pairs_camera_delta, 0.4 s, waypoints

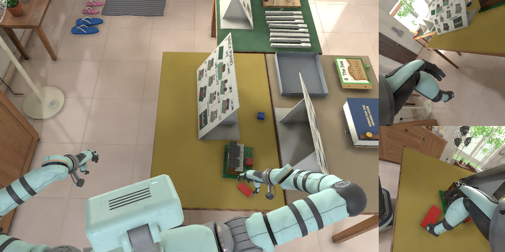R 235 245 1236, -19 66 73, -72 -60 35, 46, tips 13 -1 102, 13 80 103, 5 37 62. L -370 151 1140, 0 52 86, -40 79 -47, 39, tips 12 -13 104, 18 -65 105, 3 -65 105. Base. Camera 2014, 0 -52 -86

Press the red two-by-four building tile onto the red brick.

R: position x=+0 y=+5 z=+7 rotation rx=+0.0 ry=+0.2 rz=-0.4 grip=+1 thumb thumb_x=+0 thumb_y=-1 thumb_z=+0 index index_x=+0 index_y=+0 index_z=+0 middle middle_x=+0 middle_y=+0 middle_z=+0 | L: position x=+0 y=+0 z=+0 grip=+1 thumb thumb_x=+0 thumb_y=+0 thumb_z=+0 index index_x=+0 index_y=-1 index_z=+0 middle middle_x=+0 middle_y=-1 middle_z=+0 | base forward=+0 left=+0 turn_left=+0.0
